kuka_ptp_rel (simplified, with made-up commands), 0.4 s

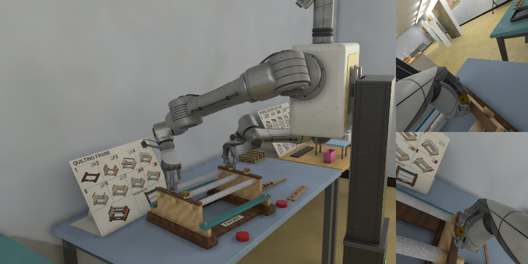R joints 8 40 -40 120 -1 -88 77, 514 -299 182, 0 0 -100, 88 -47 0, 22, tips 15 30 134, 26 68 135, 6 69 135, -11 47 60. L joints 71 10 -83 53 91 -106 -160, 617 66 183, -1 0 -100, 79 -61 0, 22, tips 15 -30 134, 26 -67 136, 7 -69 136, -11 -47 60. Torso joints 931. Base. Camera -211 1291 739, 48 -85 -22, -87 -49 -3

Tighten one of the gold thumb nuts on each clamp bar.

R: PTP_REL {A1 -0.29, A2 7.97, A3 -1.66, A4 1.65, A5 6.81, A6 14.11, A7 -10.46}
R: GRIP(28.5)
R: SET_thumb({thumb_x -0.4, thumb_y -3.8, thumb_z 0.4})
R: SET_index({index_x 0.2, index_y 3.8, index_z 0.1})
R: SET_middle({middle_x -0.1, middle_y 4.4, middle_z 0.2})
L: PTP_REL {A1 -1.05, A2 -0.11, A3 5.11, A4 -5.62, A5 4.42, A6 0.87, A7 11.36}
L: GRIP(29.5)
L: SET_thumb({thumb_x -0.8, thumb_y 4.3, thumb_z 0.1})
L: SET_index({index_x -0.2, index_y -6.1, index_z 0.1})
L: SET_middle({middle_x 0.0, middle_y -4.4, middle_z 0.1})
L: SET_ring({ring_x 0.0, ring_y 0.5, ring_z 1.5})
